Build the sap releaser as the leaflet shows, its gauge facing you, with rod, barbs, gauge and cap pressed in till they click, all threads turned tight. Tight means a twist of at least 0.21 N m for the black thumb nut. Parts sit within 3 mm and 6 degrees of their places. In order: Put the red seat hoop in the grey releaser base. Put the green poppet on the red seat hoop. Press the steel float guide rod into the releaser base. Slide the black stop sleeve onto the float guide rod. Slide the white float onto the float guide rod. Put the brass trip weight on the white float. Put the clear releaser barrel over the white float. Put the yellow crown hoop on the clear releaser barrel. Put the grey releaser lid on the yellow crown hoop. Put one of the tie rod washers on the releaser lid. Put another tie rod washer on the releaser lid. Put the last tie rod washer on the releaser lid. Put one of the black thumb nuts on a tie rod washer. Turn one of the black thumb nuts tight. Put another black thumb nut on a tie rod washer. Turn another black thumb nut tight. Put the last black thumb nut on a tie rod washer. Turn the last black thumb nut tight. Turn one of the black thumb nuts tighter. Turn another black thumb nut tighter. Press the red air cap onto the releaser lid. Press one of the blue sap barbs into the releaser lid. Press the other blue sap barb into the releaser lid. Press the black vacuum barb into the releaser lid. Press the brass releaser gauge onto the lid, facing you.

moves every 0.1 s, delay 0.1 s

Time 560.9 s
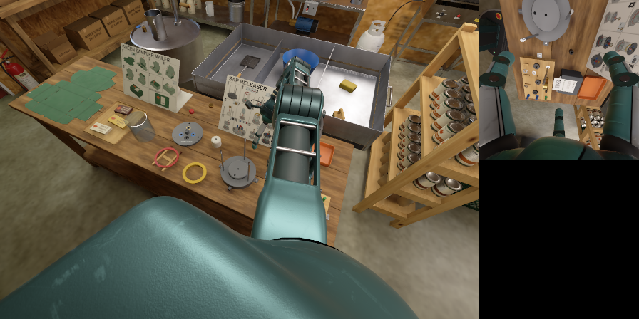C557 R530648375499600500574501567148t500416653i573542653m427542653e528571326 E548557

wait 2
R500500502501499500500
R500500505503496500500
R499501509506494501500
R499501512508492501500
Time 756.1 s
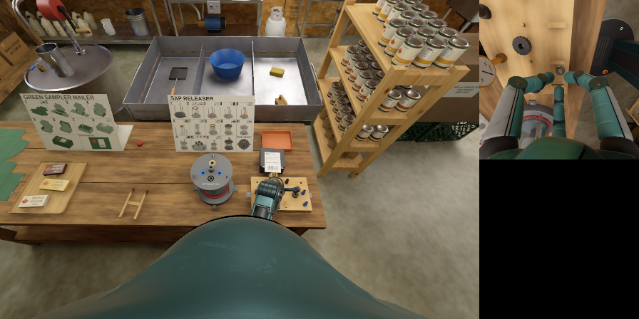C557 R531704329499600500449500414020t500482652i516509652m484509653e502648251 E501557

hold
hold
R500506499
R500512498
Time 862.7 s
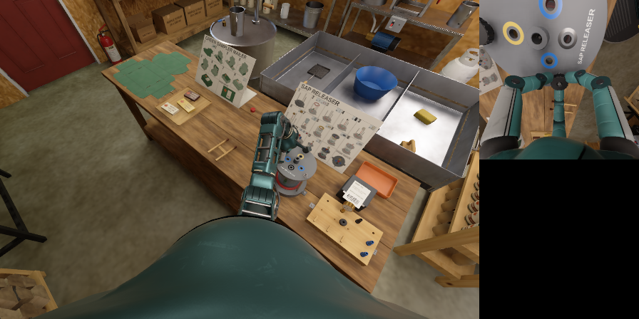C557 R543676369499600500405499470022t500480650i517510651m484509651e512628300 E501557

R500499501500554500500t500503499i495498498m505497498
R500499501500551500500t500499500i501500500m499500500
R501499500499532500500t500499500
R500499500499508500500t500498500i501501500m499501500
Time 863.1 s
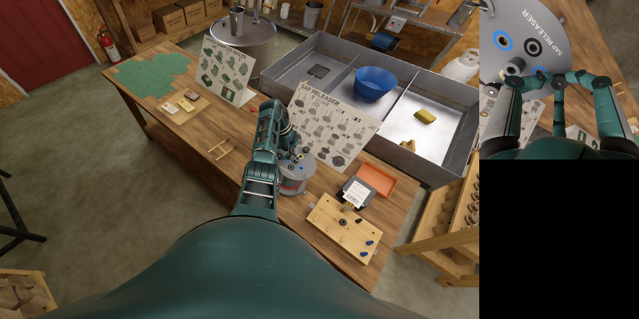C557 R543676369500600500412500547024t500479651i518511651m483510652e514615313 E501557

R500500501500479500500
R499500501501457501500t500499500
R499500499500447501500t500501499
R500500499500445500500t500501500
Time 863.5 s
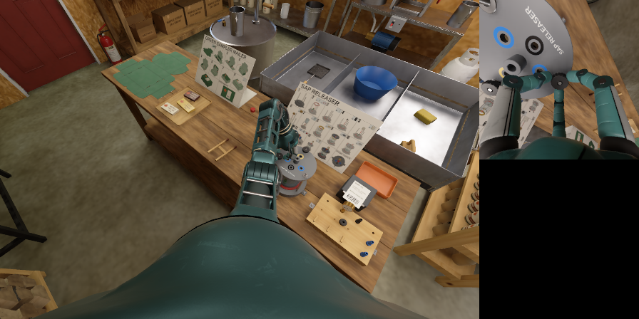C557 R543676369499600500404499527028t500477651i520511651m482510652e513619309 E501557

R501501499500445500500t500501500
R501501499501445500500t500496502i500500501m501499500
R500501499501445500500i498499501m499500500
R500500499500450500500
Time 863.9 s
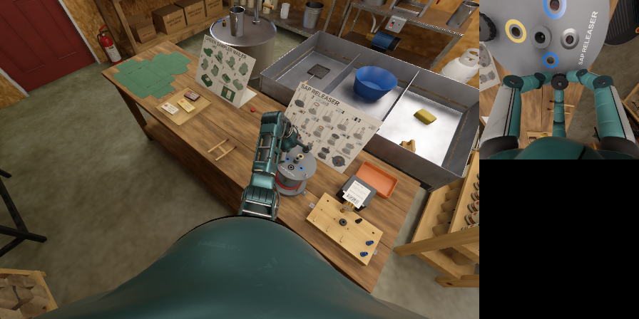C557 R543675369499600499415499448028t500477651i520511652m481511652e513630297 E501557

R501500500501468500500t500502500i498499499m503498499
R501500500501492500500t500509497i491495495m511494495
R500501499500521500500t500515494i484491491m518489491
R500500500500543500500t500514494i482490490m520488489
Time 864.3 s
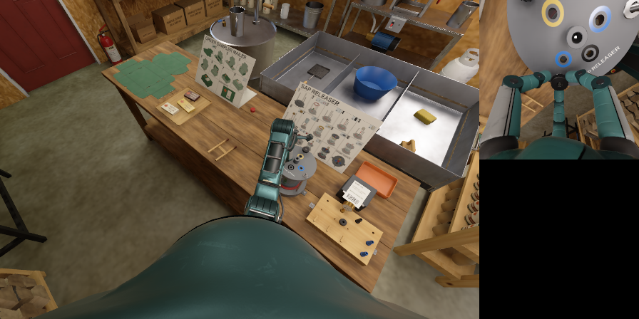C557 R543675369500600500448500415025t500478652i518510651m482510652e514633293 E501557

R500500500500553500500t500509496i485491492m518490490
R500499501500555500500t500511495i483491491m519489489
R500499501500555500500
R500499501499555499500t500508496i487493493m515492492
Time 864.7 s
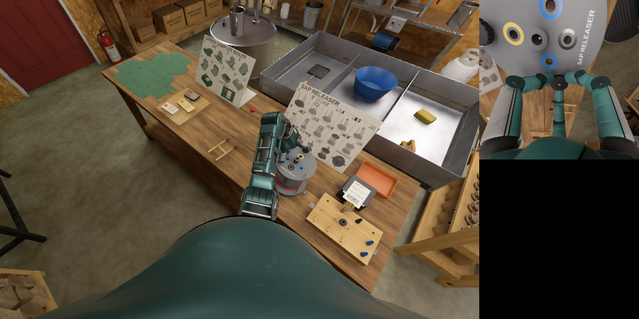C557 R543676369499600500405499470022t500481651i517510651m483510652e512628300 E501557

R500499501499555499500t500503499i495497498m505497498
R500499501499551500500t500499500i501500500m499500500
R500499501500533500500t500499500m499501500
R500499501500509500500t500498500i501501500m498501500
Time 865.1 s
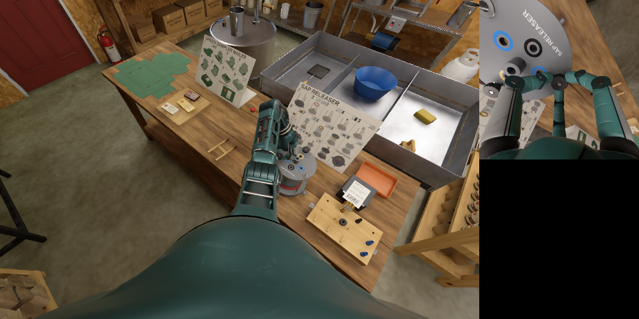C557 R543676369500600500412500547024t500479651i518510651m482510652e514616313 E501557

R500500501499480501500
R499501501499457501500
R499501499500447500500t500501500i499499499
R500500498500445500500
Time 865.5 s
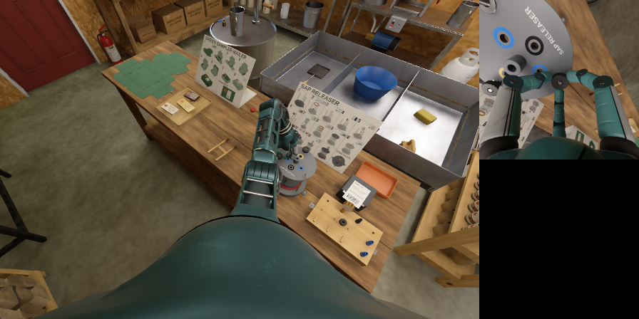C557 R543676369499600500404499527028t500478651i520511652m481511652e513619310 E501557

R501500499500445500500
R501500500501445500500t500497501i502501501m501499500
R500501499500445500500t500500501i499499500m503498499
R500501499500449500500t500507497i491495496m510494495
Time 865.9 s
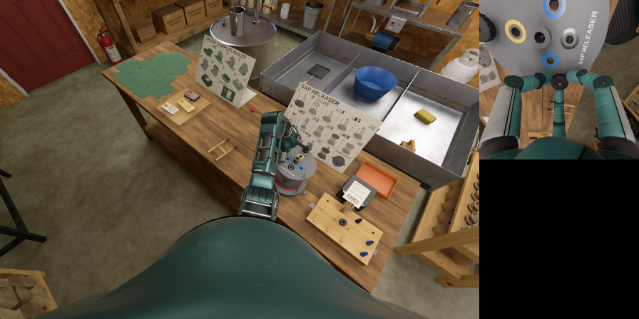C557 R543676369499600500415499448028t500478651i520511651m481511652e512630298 E501557

R500500500501468500500t500514494i483490492m517490491
R501500500501492501500t500513494i483490491m518490490
R501500500500521501500t500511495
R500500500500543500500
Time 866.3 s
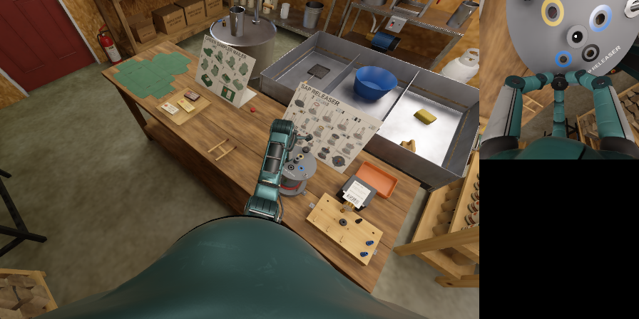C557 R543676369500600500448500415022t500481650i517510651m483510651e514633293 E501557

R500499500500553500500
R500499500500555500500
R500499501499555499500
R500499501499555499500t500508496i488493494m513492493
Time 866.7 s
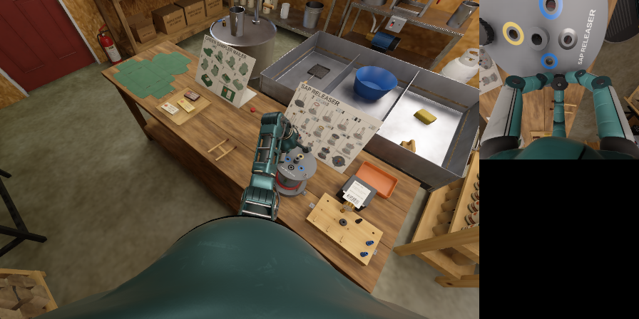C557 R543676369499600500405499470022t500481650i517510650m483510651e512629300 E501557

R500499501500555500500t500503499i496498498m505497498
R500499501500551500500t500499500i501500500m499500500
R500499500499533500500t500499500m499501500
R500499500499509500500t500499500i500500499m499501500
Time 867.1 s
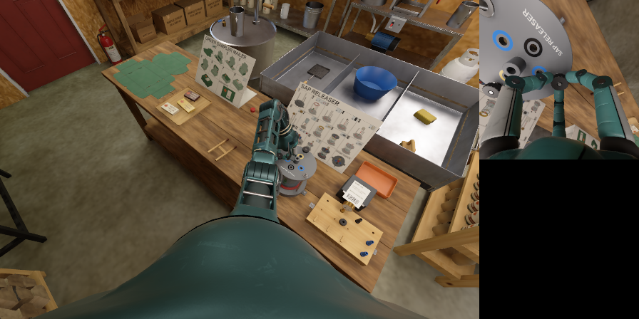C557 R543676369500600501412499547025t500480651i519511651m483510651e514616313 E501557

R500500501500480501500
R499500500500457501500
R499500499500447500500
R500500499500445500500i498499500
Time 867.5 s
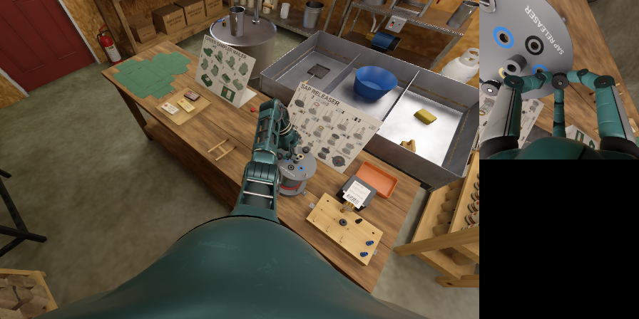C557 R543676369499600500404499527027t500479651i520512651m482510651e513619309 E501557

R500501499500445500500
R501501499500445500500t500499501i504502502m500500501
R500501499500445500500i500500501m501500500
R500500499500449500500t500506498i492495497m509495496
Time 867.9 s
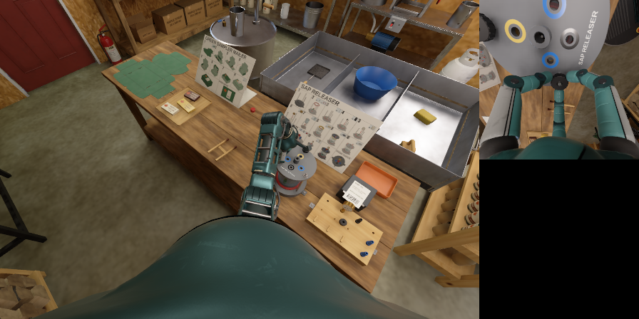C557 R543676369499600499415499448028t500478651i520512651m482511651e513630298 E501557

R500500499501468500500t500513495i483490492m517490492
R501500500501492500500t500513494i482490490m518490490
R501500500500521501500
R501500500500543501500t500508496i488493494m513493493
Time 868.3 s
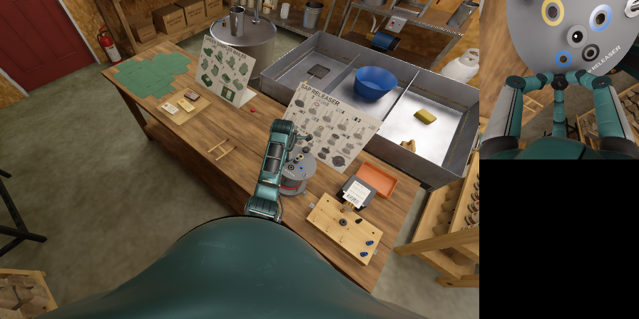C557 R543676369500600500448500415023t500481651i518510651m483510651e514633293 E501557

R501500500500552500500t500503499i496498498m505497498
R501499500499550499500t500499500i501500500m499500500
R501499500499532499500t500499500i501501500m499501500
R500500500t500498500i501501500m499501500
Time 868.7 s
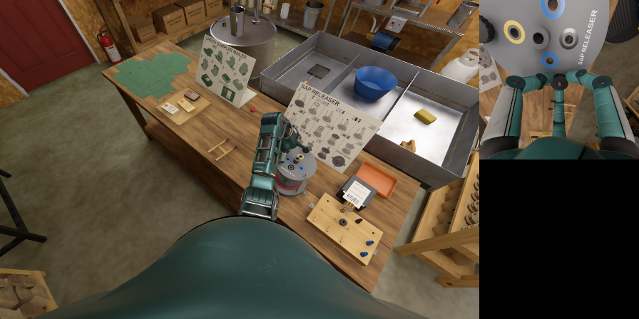C557 R543676369499600500406499467025t500480651i519511651m482510651e512629300 E501557

R500500500500502500500
hold
hold
Rm501500499
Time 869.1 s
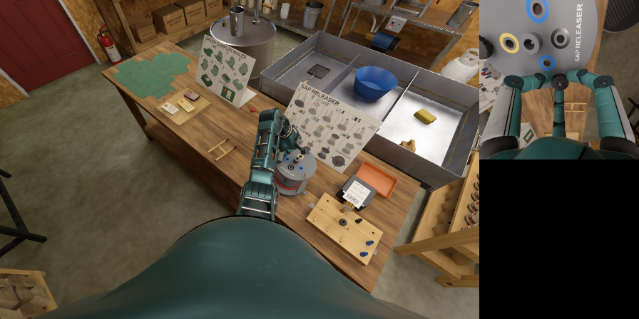C557 R543676369500600500403500477028t500478651i520512651m480511652e512627301 E501557

R500499500i499500500
R500490500
R501481499t500498500i501501500m499501500
R505477495t500495501i504502501m495503501
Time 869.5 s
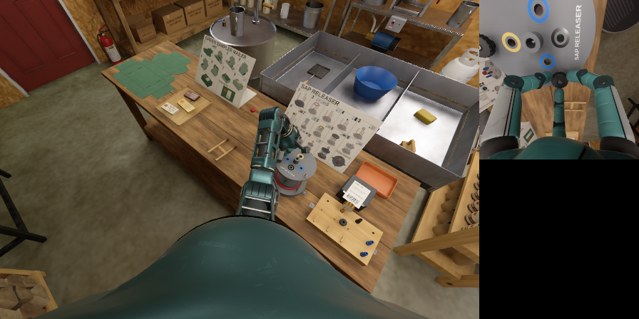C557 R543673369500600500403500477028t500478651i520511651m481511651e512627301 E501557

R511479490500502500500t500494501i504503501
R521484481500503500500t500495501i504502501
R531491473499504500500m498501501
R539500466499506500500
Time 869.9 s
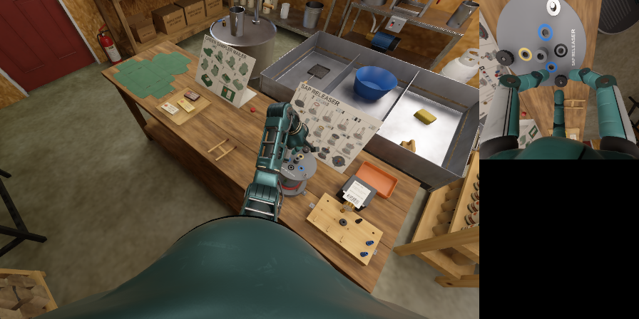C557 R550665363500600500402500480039t500472652i524514652m476514652e515628300 E501557

R544506462500506500500m499501500
R545509460500506500500
R544510461500506500500
R543511462500506500500
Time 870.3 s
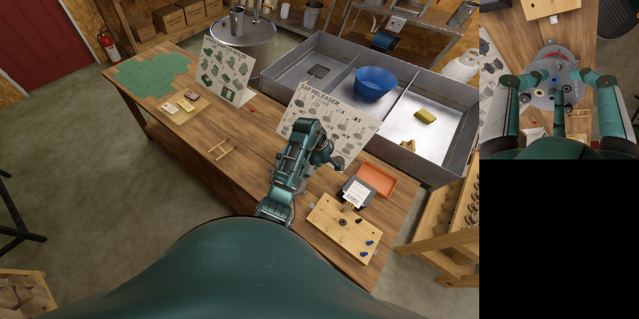C557 R568667347500600500401500489041t500471652i525514652m475514652e521632291 E501557

R542514463499506500500
R541520464499506499500
R539527465500506499500
R538530466500506500500
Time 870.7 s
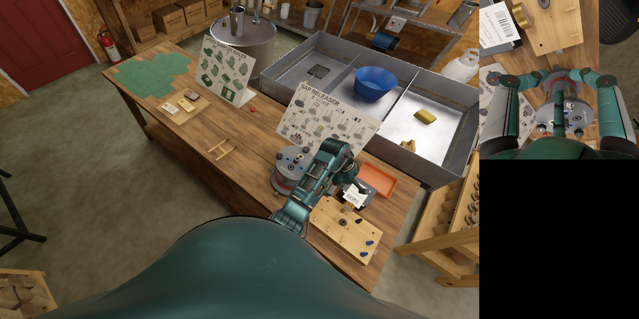C557 R586675331499600500400499498041t500471652i525514652m475515652e528635283 E501557

R538530467500506500500
R536529468500505499500
R532527471500504499500
R527523476500504499500
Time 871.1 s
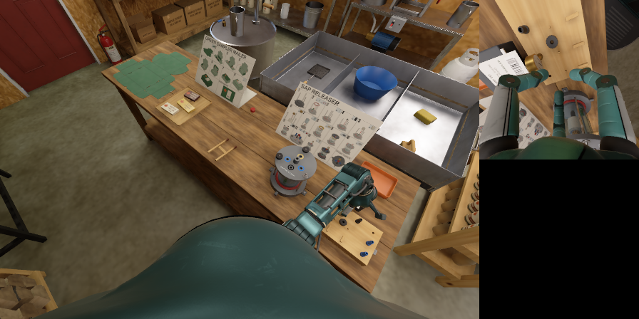C557 R602688316499600500400499506041t500471652i525514652m475515652e534635276 E501557

R521520482500503499500
R513522489500502499500
R505525495
R501522499
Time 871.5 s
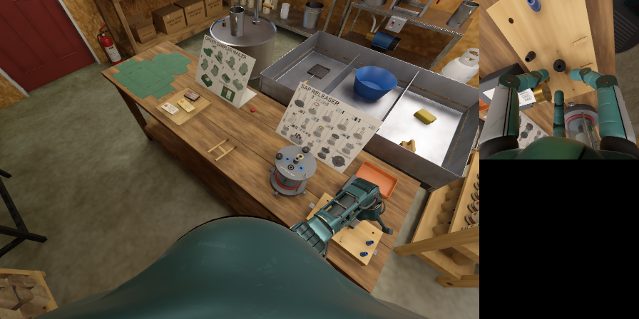C557 R610698310499600500401499510041t500471652i525514652m475515652e539634274 E501557

R500516500
R500508500
R500502500
hold
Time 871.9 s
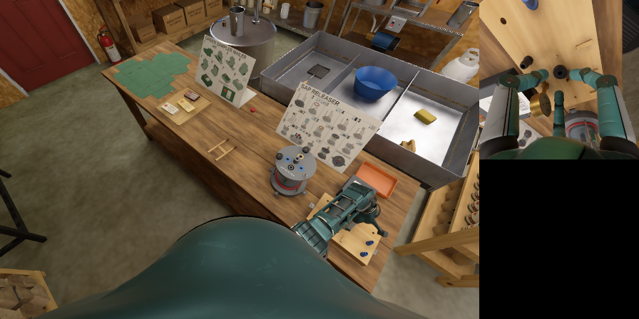C557 R610704309499600500401499510041t500471652i525514652m475515652e540633274 E501557

hold
R499506499
R498513498500499499500
R498516498
R499516499
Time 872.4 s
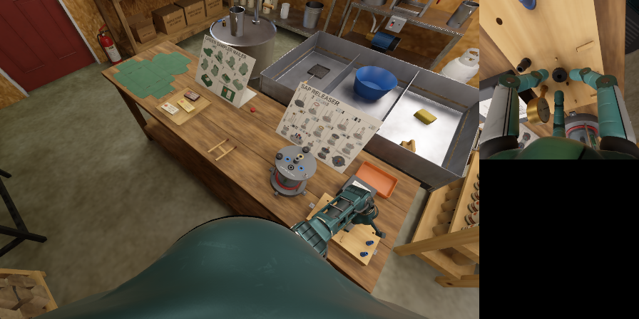C557 R610707309500600500400500509041t500471652i525514652m475515652e539633274 E501557

R500512501
R500509500
R500505500
R500502500
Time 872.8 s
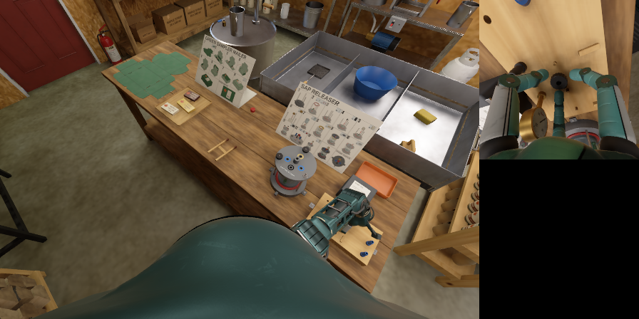C557 R609712309500600500400500509041t500471652i525514652m475515652e541632275 E501557

hold
Rt500502500i498499500m502499500
Rt500504500i496498500m504498500
Rt500504500
Rt500504500i496498500m504498500
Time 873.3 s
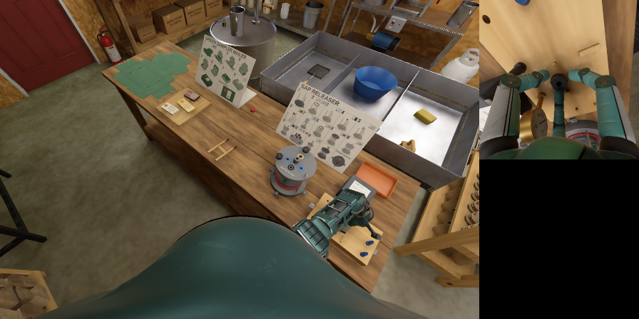C557 R610712309500600500400500509036t500474652i522513652m477513652e541632275 E501557

Rt500504500i496498500m504498500
Rt500504500i496498500m504498500
Rt500504500i496498500m504498500
Rt500504500i496498500m504498500
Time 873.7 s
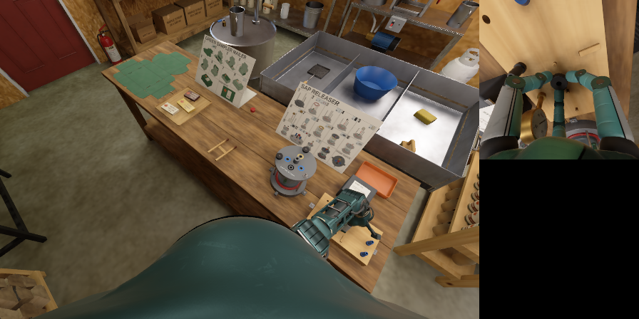C557 R610712309500600500400500509026t500479652i518511653m481511653e541632275 E501557

Rt500503499i496498498m504498498
Rt500508496i488493494m512493494
Rt500514493i481489489m519489489
Rt500515492i480489488m520489488
Rm519489489
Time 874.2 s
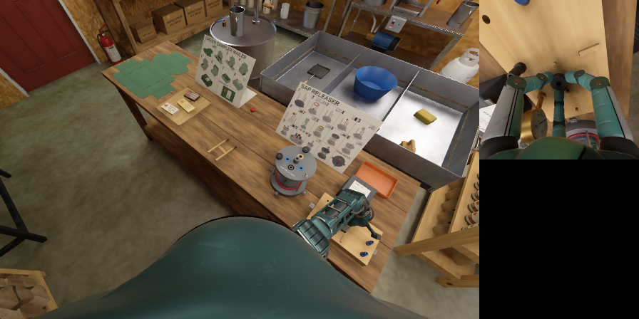C557 R609712309500600500400500509022t500480652i517510652m483510652e541632275 E501557

Ri482489489
Rt500515493
Rm518489490
hold
R500498500
R500489500
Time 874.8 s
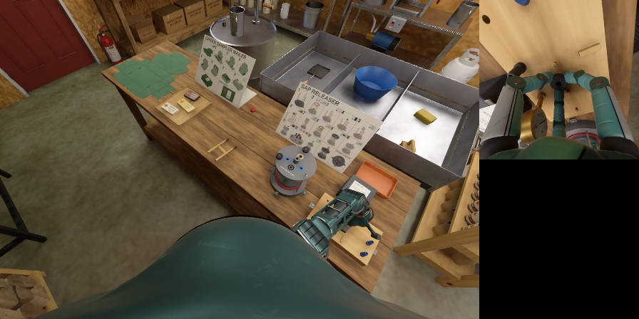C557 R609712309500600500400500509022t500480652i516509652m483510652e541632275 E501557

R500479500
R499471500
R498468501
R491469507500496500500
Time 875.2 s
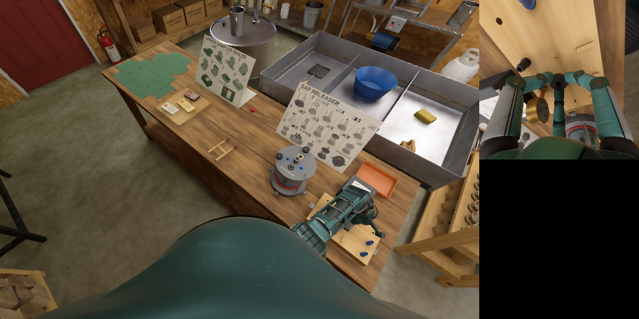C557 R610704309501600500400501509022t500480652i516509652m483510652e538634274 E501557

R484471514500491500500
R477467521499488500500
R472462526499485501500
R468458528500483501500
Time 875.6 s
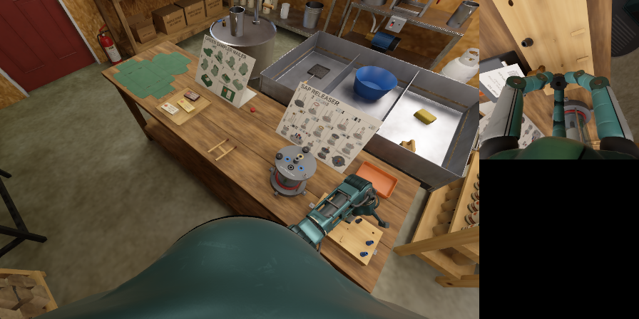C557 R603691314501600500400501498022t500480652i516509652m483510652e533637273 E501557

R468458528500483501500
R470459527500484501500
R472462526500485501500i483489490m517489490
R472470526500485501500i483489490m517489490
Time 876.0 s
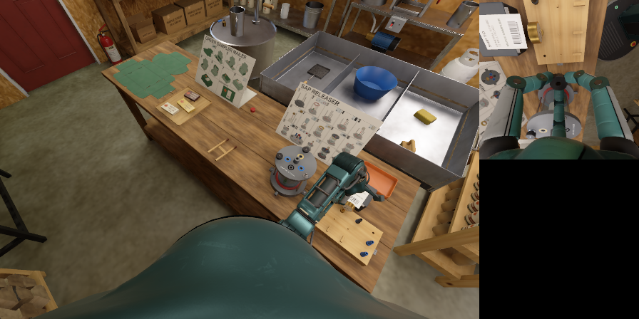C557 R590673326501600500404501474022t500480652i516509652m483510652e529637277 E501557

R471479527500485501500i483489490m517488490
R468490529500483500500i483488490m517488490
R467499530500482500500i483488490m517488490
R471508526499485501500i483488490m517488490
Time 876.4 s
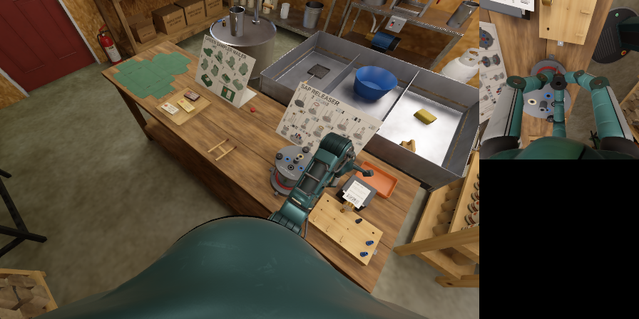C557 R577663338501600500412501452022t500480652i516509652m483510652e526636282 E501557

R478513520500488501500i483488490m517488490
R487515511501493500500i483488490m517488490
R495515504i483488490m517488490
R500509501i483488490m517488490
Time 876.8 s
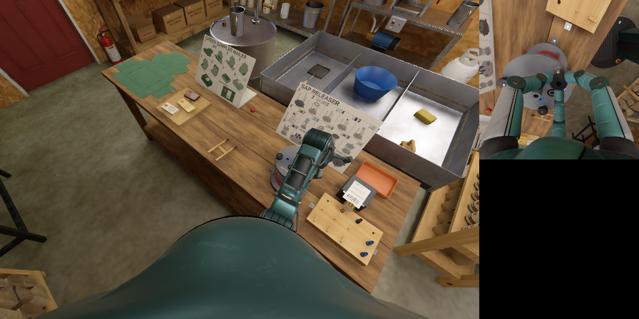C557 R567668346501600500423501437022t500480652i516509652m483510652e522636283 E501557

Ri483488490m517488490
Ri483488490m517488490
Ri483488490m517488490
Ri483488490m517488490
R499501499i483488490m517488490
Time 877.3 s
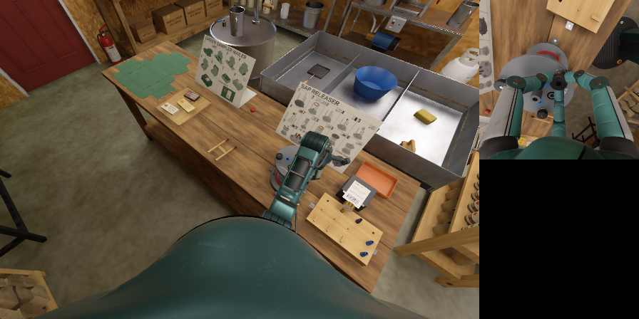C557 R567670347501600500423501437022t500480652i516509652m483510652e522637283 E501557

R499501498500500501500i483488490m517488490
R499501499i483488490m517488490
Ri483488490m517488490
R500502500i483488490m517488490
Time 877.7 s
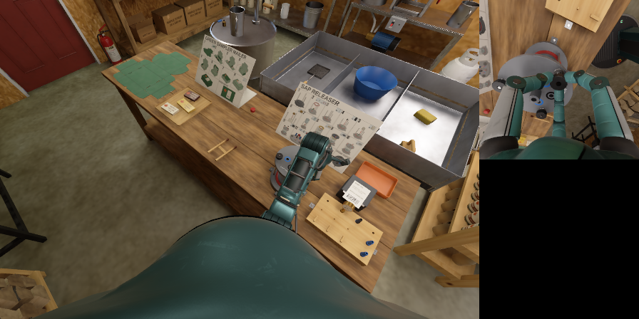C557 R567671347500600500423500437022t500480652i516509652m483510652e522637283 E501557

R500504500i483488490m517488490
R500505500i484488490m516487490
R500504500i484488490m516487490
Ri484487490m516487490
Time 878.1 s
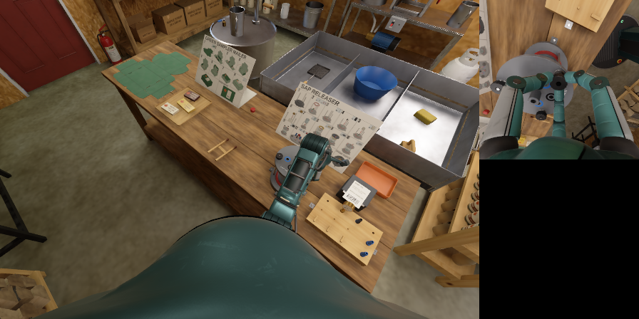C557 R567672347500600500423500437022t500480652i516509652m483510652e521637282 E501557

R500501500i484487490m516487490
Ri484487490m516487490
Ri484487490m516487490
Ri484487490m516487490
R500502500i484487490m516487490
R500503500t500516492i484487490m516487490
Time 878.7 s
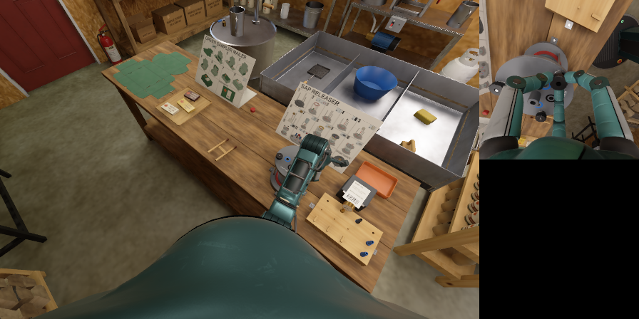C557 R567673347500600500423500437022t500480652i516509652m483510652e521637282 E501557

R500504499i484487490m516487490
R500503500i484487490m516487490
R500502500i484487490m516487490
Ri484487490m516487490
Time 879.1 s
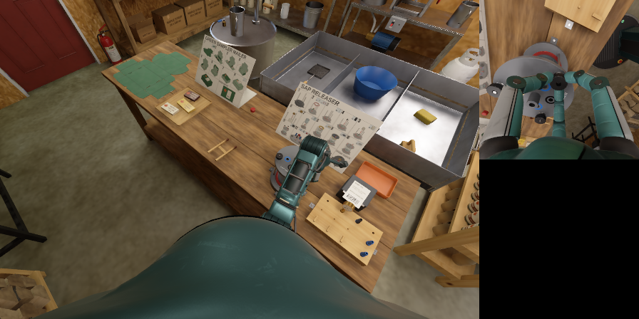C557 R567674347500600500423500437022t500480652i516509652m483510652e521638282 E501557

Ri484487490m516487490
Ri484487490m516487490
Ri484487490m516487490
Ri484487490m516487490
Ri484487490m516486490
Ri484487490m516486490
Ri484487490m516486490
Ri484487490m516486490
Ri484487490m516486490
Ri484486490m516486490
R501500499499510500500i484486490m516486490
R500500499500529500500i484486490m516486490
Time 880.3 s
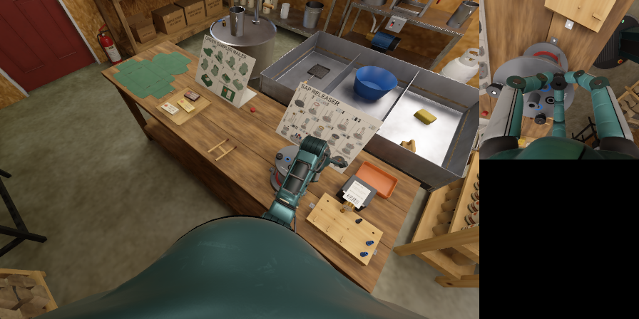C557 R567674347500600500422500438022t500480652i516509652m483510652e521638282 E501557

R500500499500543500500i485486490m516486490
R500499499500547500500i485486490m516486490
R501499499500547500500i485486490m516486490
R501499499500548500500i485486490m516486490
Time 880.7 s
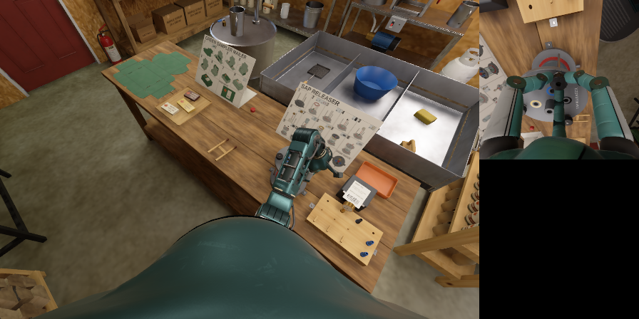C557 R567674346500600500400500495022t500480652i516509652m483510652e521635287 E501557

R500499499499548500500t500508497i492493496m508492496
R500499499499547500500t500499500i499500500m501500500
R501499499500536500500i501500500m499500500
R501500498500518500500t500499500i501501500
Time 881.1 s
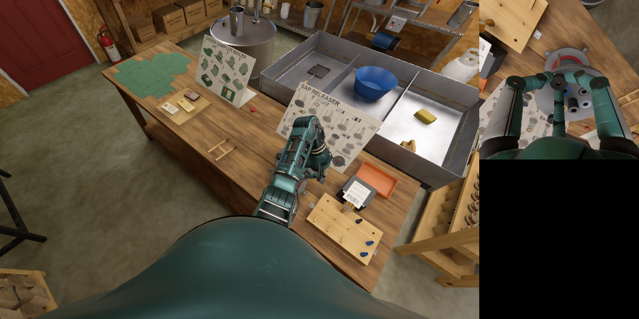C557 R567674346500600500420500560025t500479652i517510652m482511653e524627297 E501557

R500500499500493500500t500498500i501501499m499501499
R500499500500469501500t500497500i502501499m499501499
R500499500500454501500m499501499
R501499500500449500500
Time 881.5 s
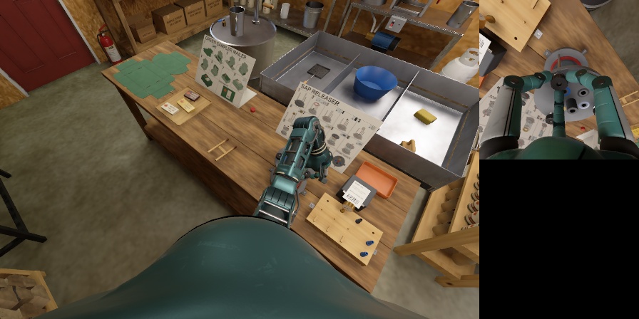C557 R567674346499600500409499542029t500477652i519511652m480512652e524628296 E501557

R500500500500449499500t500499500i502501500m499501500
R500500500500449500500i502501501
R500500500500449500500t500504501i498499501m503498501
R500500500501450500500t500504501
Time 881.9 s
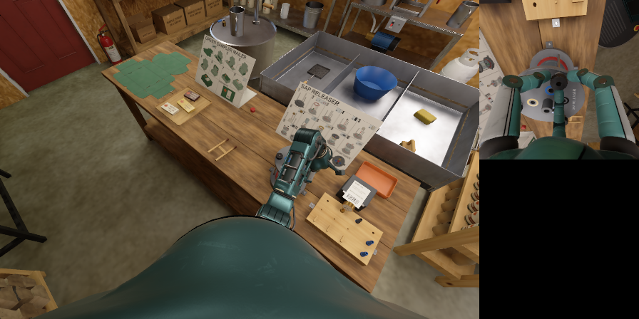C557 R567674347499600499406499467032t500476652i521512652m479512652e521635287 E501557

R501500499501461500500t500504500i496498500m504498500
R501500499501481500500t500502499i497498499m503498499
R500500499500506500500t500507496i491495495m510494494
R500500499500531500500t500513494i484491491m517490490
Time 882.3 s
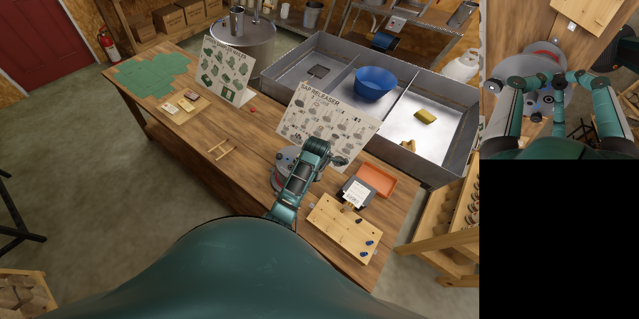C557 R567674347500600500428500430025t500479652i518510652m481511653e522638281 E501557

R500500500500546500500t500513494
R500499500500551500500t500511495i488493493m515492492
R500499500500551500500t500512494i485492492m516491491
R500499500500551500500t500513494i483491491m518489490
